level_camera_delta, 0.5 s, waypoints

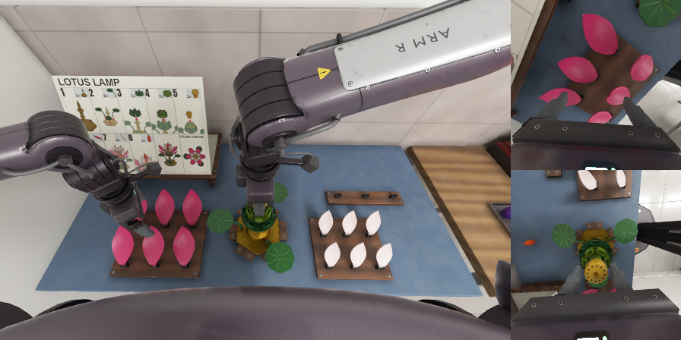R 10 417 217, 0 100 0, 1 0 -100, 52. L -296 509 217, 0 100 0, 49 0 -87, 104. Base. Head 0 54. Camera 627, 0 81 58, 100 0 0

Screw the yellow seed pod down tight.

R500500500500380501500 L500500500500500500500 B500500500 E500500
